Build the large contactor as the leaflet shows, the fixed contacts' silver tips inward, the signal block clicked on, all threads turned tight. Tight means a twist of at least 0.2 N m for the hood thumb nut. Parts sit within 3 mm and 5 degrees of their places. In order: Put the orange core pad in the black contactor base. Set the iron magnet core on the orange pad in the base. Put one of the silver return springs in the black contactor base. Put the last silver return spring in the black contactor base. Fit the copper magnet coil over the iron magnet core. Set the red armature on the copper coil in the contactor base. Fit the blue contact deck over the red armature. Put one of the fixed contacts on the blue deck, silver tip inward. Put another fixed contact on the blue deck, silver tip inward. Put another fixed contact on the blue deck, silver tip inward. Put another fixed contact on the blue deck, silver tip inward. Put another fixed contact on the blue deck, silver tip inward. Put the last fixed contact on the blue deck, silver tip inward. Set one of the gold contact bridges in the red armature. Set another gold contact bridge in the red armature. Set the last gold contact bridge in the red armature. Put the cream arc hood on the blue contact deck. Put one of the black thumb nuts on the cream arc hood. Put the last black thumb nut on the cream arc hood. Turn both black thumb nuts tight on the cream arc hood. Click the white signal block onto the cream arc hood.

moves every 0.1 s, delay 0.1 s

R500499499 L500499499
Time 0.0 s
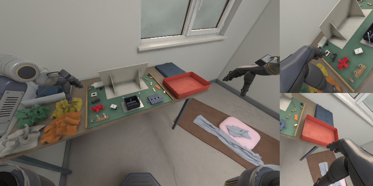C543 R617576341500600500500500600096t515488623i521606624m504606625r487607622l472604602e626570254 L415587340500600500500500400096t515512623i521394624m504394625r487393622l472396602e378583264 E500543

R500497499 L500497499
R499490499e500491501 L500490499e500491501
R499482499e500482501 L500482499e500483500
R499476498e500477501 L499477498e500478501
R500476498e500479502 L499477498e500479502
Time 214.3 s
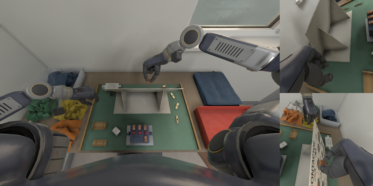C558 R510593320491597477407500536003t516533625i516557626m506544564r490541558l478542552e610546291 L434624310500600500418500443009t515471625i515436626m506457574r490459566l479461560e374552232 E500558

R490502440499493501500
R489506441499494500500
R489513442500493500500e499495500
R490519443500493500500e495503506
R491526447499493500500e492513513
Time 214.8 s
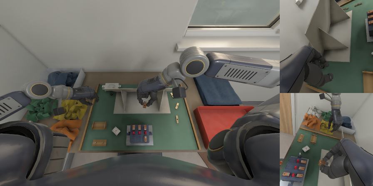C558 R505598288494597475403500524003t516533625i516557626m506544564r490541558l478542552e611547290 L434624310500600500418500443009t515471625i515436626m506457574r490459566l479461560e374551232 E500558

R492534452500494500500e487511518
R493542460500494500500e481510522
R494548467500493501500e479518523
R496553474500493501500
R498554481500494500500
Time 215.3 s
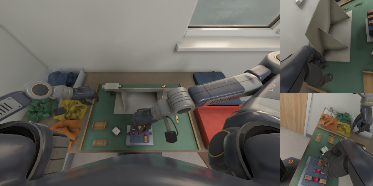C558 R501623267497596474401500511003t516533625i516557626m506544564r490541558l478542552e602558302 L434624310500600500418500443009t515471625i515436626m506457574r490459566l479461560e374551232 E500558

R500548489501494500500
R501539494501495500500
R501527497
R500516499
R501507500501500500500
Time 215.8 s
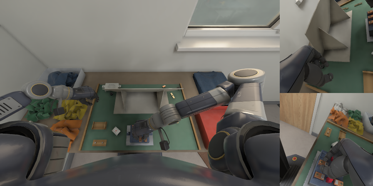C558 R500642264499596474400500505003t516533625i516557626m506544564r490541558l478542552e598573302 L434624310500600500418500443009t515471625i515436626m506457574r490459566l479461560e374551232 E500558

R501502499
hold
hold
hold
R500501501499500502500
R499503501498501504500
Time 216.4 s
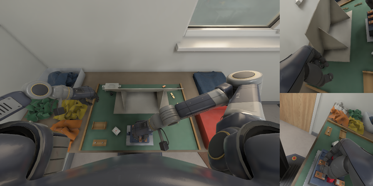C558 R500642264498597474400500504003t516533625i516557626m506544564r490541558l478542552e599574302 L434624310500600500418500443009t515471625i515436626m506457574r490459566l479461560e374552232 E500558

R499504501498501503500
R500504500
R499503500
R499503499
R500502499
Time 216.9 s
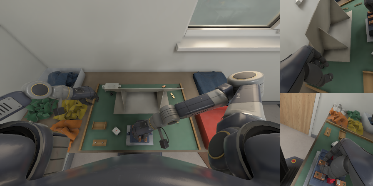C558 R499645265495596472400496505003t516533625i516557626m506544564r490541558l478542552e599574302 L434624310500600500418500443009t515471625i515436626m506457574r490459566l479461560e374552232 E500558

R501502499
R501502499
hold
hold
Rt500504499i500496499
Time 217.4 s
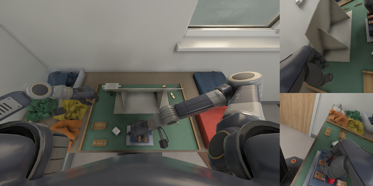C558 R499645265495596472400496505003t516532625i516557626m506544564r490541558l478542552e599575301 L434624310500600500418500443009t515471625i515436626m506457574r490459566l479461560e374552232 E500558

Rt499500500i500499500
Rt500498500i500501500
Rt500497500i500502500
Rt500496500i499504500
Rt500495500i499507500m500500502r500500502l500500501
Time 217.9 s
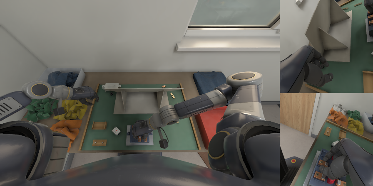C558 R499645265495596472400496505006t516530625i516559626m506544564r490541558l478542552e599575301 L434624310500600500418500443009t515471625i515436626m506457574r490459566l479461560e374552232 E500558

Ri499507499l501498503
Rt499496500i500504499m500499507r500499506l500499503
Ri500501500m500500505l501497504
Ri500499500m500500504r500499504
R501496499t498498500m500501503r500500502l501499503
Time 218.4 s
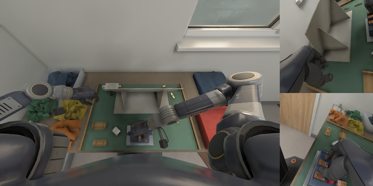C558 R499645265495596472400496505012t516527624i515565626m506544570r490540564l479539557e599575301 L434624310500600500418500443009t515471625i515436626m506457574r490459566l479461560e374552232 E500558

R501488499t499503499i500497499m500500504r500500502
R501478500500502500500t500503500i500499500m500500502e504485501
R502470502501505500500m500500502l500500501e509481498
R508466512501508500500r500500501e515467492
R516464527501510500500e521446484 Le500500500
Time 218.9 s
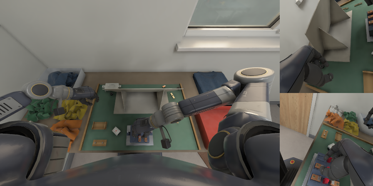C558 R501633268493596473401497512009t515530624i515564625m507544574r490540566l479539559e603565300 L434624310500600500418500443009t515471625i515436626m506457574r490459566l479461560e374552232 E500558

R522471539501511500500e523440474
R526484547501512500500e524459466
R525494547501511500500e523488467
R521501539501509500500e519505475
R515506527500507499500
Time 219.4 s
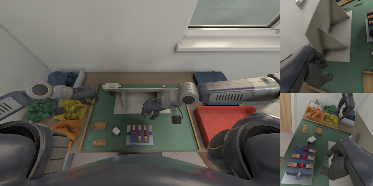C558 R513625291489597477405496532009t515530624i515564626m507544574r490540566l479539559e615548284 L434624310500600500418500443009t515471625i515436626m506457574r490459566l479461560e374551233 E500558

R509509515500504499500
R504507506501502500500
R501503501501501500500
hold
hold
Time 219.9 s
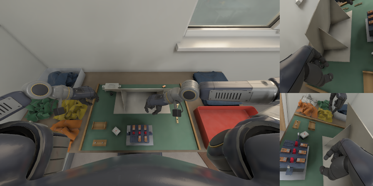C558 R515628296488597478407497536009t515530624i515564626m507544574r490540566l479539559e617551283 L434624310500600500418500443009t515471625i515436626m506457574r490459566l479461560e374551232 E500558

hold
R501487499t500498500i500503500
R501473499500501500500
R501466500500503500500t500498500i500502500
R502463502501505500500e506491484
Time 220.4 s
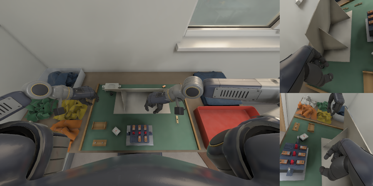C558 R516618296488597478408497538012t515528624i515566625m507544574r490540566l479539559e618546279 L434624310500600500418500443009t515471625i515436626m506457574r490459566l479461560e374551232 E500558

R505457510501507500500e510503481
R511452520500508499500e509504483
R518458532500509499500e505498487
R523469543500509500500e504505493
R526481549500509500500e502516501
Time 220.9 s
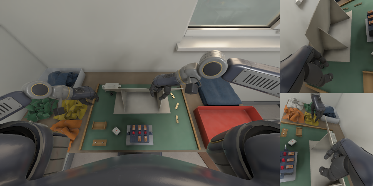C558 R523596311486597482415497552013t515527624i515566625m507544574r490540566l479539559e622547271 L434624310500600500418500443009t515471625i515436626m506457574r490459566l479461560e374551233 E500558

R527492552501509499500e500513506
R528501552501509499500e497505508
R528507551501510499500
R527513550501510499500
R526519549501509498500e495511514
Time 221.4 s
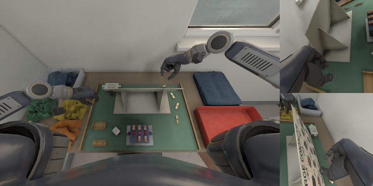C558 R538597340484598485425498567013t515527624i515566625m507544574r490540566l479539559e621553275 L434624310500600500418500443009t515471625i515436626m506457574r490459566l479461560e374551232 E500558

R524528545501509498500e493512516
R522536541501510499500e493516515
R518543534501510499500e493520513
R515548528502509499500e493524511
R512552522502509499500e493525509
